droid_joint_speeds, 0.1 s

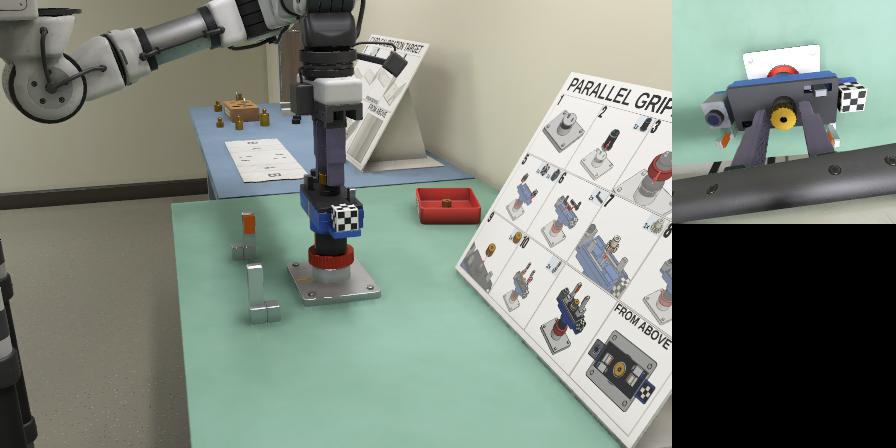R joints -5 105 82 106 73 93 82, 541 -361 152, 0 0 -100, -9 -100 0, 33. Torso joints 566. Base. Camera 178 -1156 367, 40 86 -31, 90 -43 -2

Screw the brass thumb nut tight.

[-0.03, 0.21, 0.16, 0.02, -0.14, -0.21, -2.06, 0.70, 0.000, 0.000, 0.000, 0.00]
